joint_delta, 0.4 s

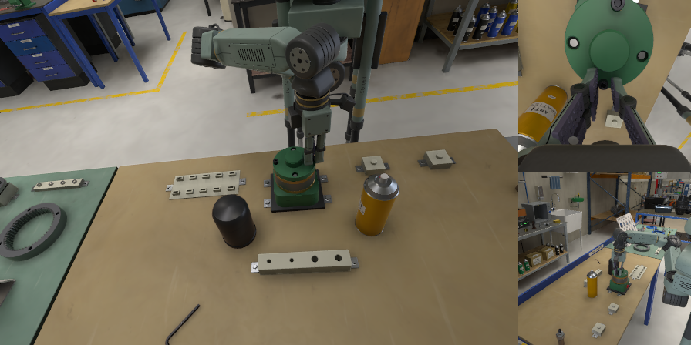R joints 67 113 -64 118 -57 100 -52, 587 2 143, 0 0 -100, -93 -36 1, 17. Torso joints 554. Base. Camera 1030 45 600, -61 -26 -75, -22 96 -15

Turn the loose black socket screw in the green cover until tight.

R467438529503464556097500 T502 B500500500
